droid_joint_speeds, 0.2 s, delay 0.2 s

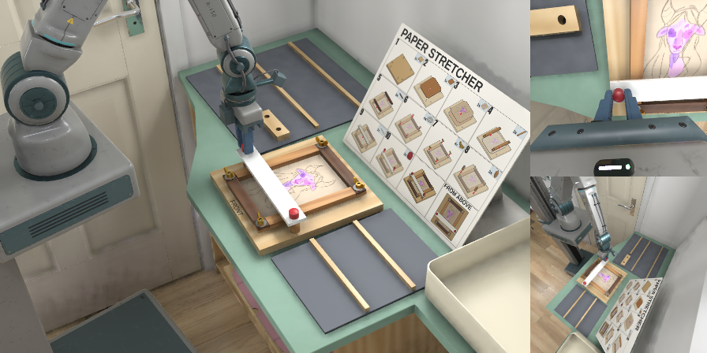R joints 15 34 -3 128 6 18 -15, 428 -122 79, 0 0 -100, -15 -99 0, 19. Torso joints 577. Base. Camera -226 -1227 1065, 41 65 -64, 81 -58 -7

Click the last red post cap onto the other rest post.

[0.00, 0.00, 0.00, -0.01, 0.00, 0.01, 0.00, 0.71, 0.000, 0.000, 0.000, 0.00]
